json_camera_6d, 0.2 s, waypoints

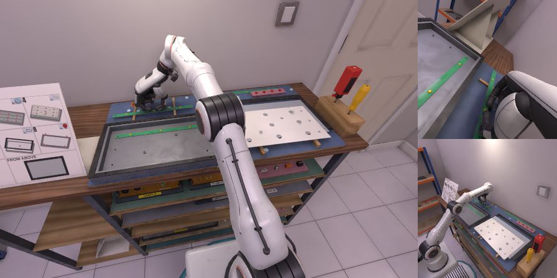R -252 -130 848, 0 69 72, -99 10 -10, 1, tips 24 49 155, 26 82 156, 9 62 99, -14 57 89, -30 56 80. Base. Head -11 46. Camera 538, 0 -70 -72
{"arm": {"position": [-0.252, -0.130, 0.848], "rotation": [0.144, 0.715, -0.684, -0.990, 0.101, -0.103], "gripper": 0.001, "thumb": [0.024, 0.049, 0.155], "index": [0.026, 0.082, 0.156], "middle": [0.009, 0.062, 0.099], "ring": [-0.014, 0.057, 0.089], "little": [-0.030, 0.056, 0.080]}, "base": [0.000, 0.000, 0.000], "head": [-0.200, 0.801]}

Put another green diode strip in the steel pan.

{"arm": {"position": [-0.253, -0.130, 0.849], "rotation": [0.144, 0.715, -0.684, -0.990, 0.101, -0.102], "gripper": 0.008, "thumb": [0.024, 0.046, 0.154], "index": [0.025, 0.088, 0.157], "middle": [0.008, 0.062, 0.102], "ring": [-0.014, 0.057, 0.092], "little": [-0.030, 0.056, 0.082]}, "base": [0.000, 0.000, 0.000], "head": [-0.199, 0.800]}
